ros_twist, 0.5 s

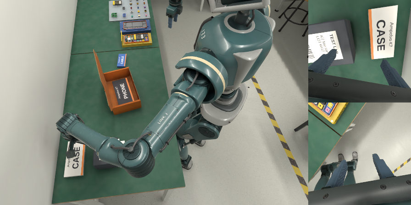R 434 -283 163, 0 1 -100, 8 -100 -1, 60. L 345 563 115, -1 -1 -100, 94 35 -1, 104. Base. Camera -61 636 952, 29 -42 -86, -82 -57 0

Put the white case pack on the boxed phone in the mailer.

right_twist: {linear: {x: 0.000, y: 0.000, z: 0.000}, angular: {x: 0.00, y: 0.00, z: 0.00}}
right_gripper: {position: 0.060}
left_twist: {linear: {x: 0.069, y: 0.104, z: -0.022}, angular: {x: 0.00, y: -0.01, z: 0.63}}
left_gripper: {position: 0.104}
cmd_vel: {linear: {x: 0.000, y: 0.000}, angular: {z: 0.000}}
